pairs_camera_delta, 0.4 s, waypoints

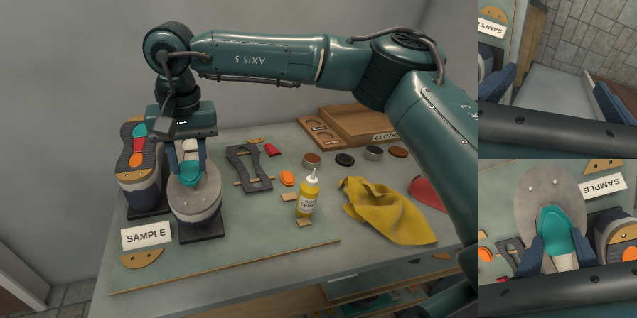R -96 12 451, -1 79 61, -98 12 -17, 40. L -408 6 280, 0 79 62, -94 21 -26, 110. Base. Head -19 38. Camera 469, 0 -79 -62

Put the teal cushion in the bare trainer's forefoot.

R: position x=+5 y=+4 z=+5 rotation rx=+0.0 ry=+0.3 rz=-0.4 grip=-4 | base forward=+0 left=+0 turn_left=+0.0
